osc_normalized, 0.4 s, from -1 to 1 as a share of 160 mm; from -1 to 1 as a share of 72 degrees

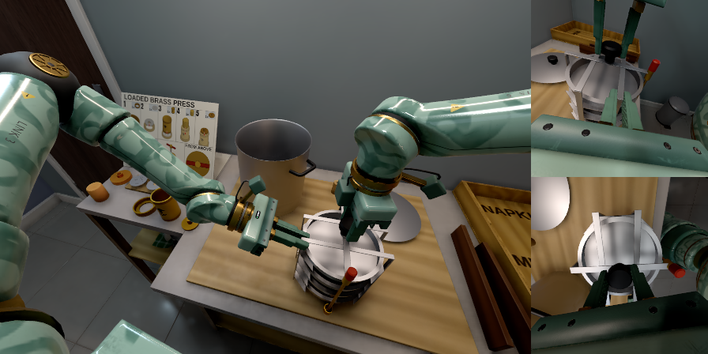R 418 -35 1055, 0 0 -100, -94 -33 0, 35. L 375 46 1020, 15 -93 -34, -99 -16 0, 9. Base. Camera 133 31 1409, 68 27 -68, 37 -93 0

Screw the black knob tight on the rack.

[0.001, -0.001, -0.001, -0.006, -0.001, -0.498, 1.00, 0.000, 0.000, 0.000, 0.000, 0.000, 0.000, 1.00, 0.000, 0.000, 0.000]
